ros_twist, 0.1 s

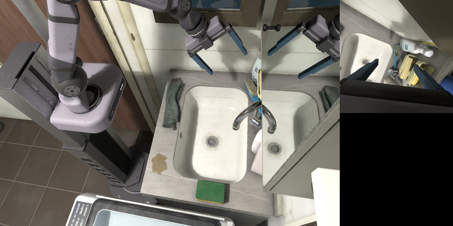R 538 215 1009, 53 3 -85, 82 25 52, 128. Camera 539 -386 1651, -22 48 -85, 97 18 -15

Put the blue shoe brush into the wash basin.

twist: {linear: {x: 0.000, y: 0.000, z: 0.000}, angular: {x: 0.00, y: 0.00, z: 0.00}}
gripper: {position: 0.128}
